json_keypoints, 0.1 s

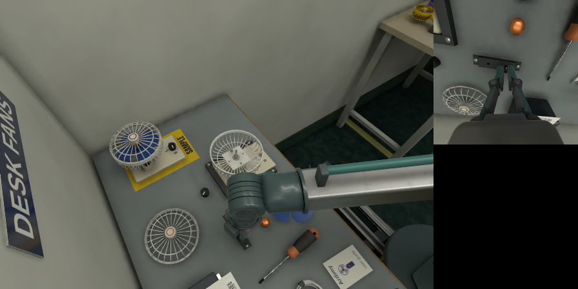R 485 759 844, 0 0 -100, -98 -21 0, 7. Base. Camera 340 892 1518, 51 -27 -82, -52 -85 -4
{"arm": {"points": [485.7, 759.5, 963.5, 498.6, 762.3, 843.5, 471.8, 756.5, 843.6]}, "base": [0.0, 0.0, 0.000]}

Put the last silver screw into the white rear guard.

{"arm": {"points": [495.9, 752.4, 1020.5, 505.3, 753.3, 900.5, 485.4, 751.5, 900.6]}, "base": [0.2, 0.0, 0.000]}
